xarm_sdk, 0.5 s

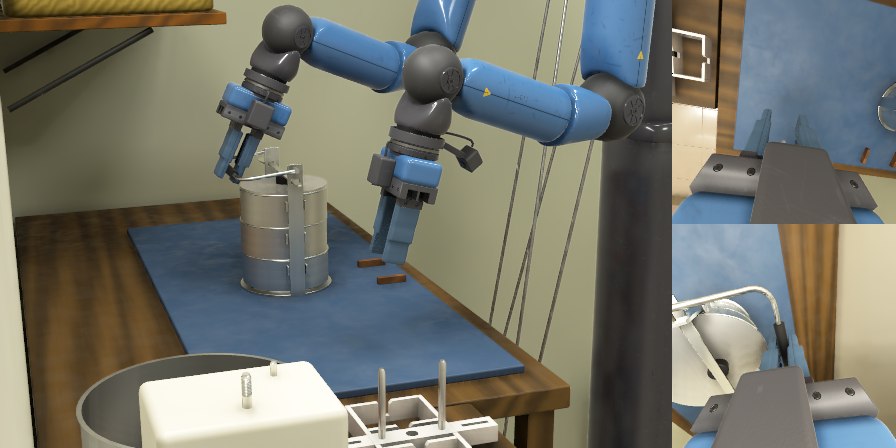R 590 -7 193, 43 0 -90, 90 -1 43, 15. L 454 304 145, 26 0 -97, 0 -100 0, 36. Base. Camera 905 1519 523, -29 -92 -26, -95 30 -1
right.set_servo_cartesian([589.5, -6.9, 193.4, 154.7, -0.1, 89.4])
right.set_gripper_position(132)
left.set_servo_cartesian([453.8, 304.3, 144.8, -179.9, -15.1, -0.3])
left.set_gripper_position(327)
base.move(0.0, 0.0, 0.0)

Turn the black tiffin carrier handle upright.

right.set_servo_cartesian([588.7, -6.8, 203.6, 153.2, -0.2, 89.5])
right.set_gripper_position(90)
left.set_servo_cartesian([453.8, 304.3, 144.7, -179.9, -15.1, -0.3])
base.move(0.1, 0.1, 0.0)
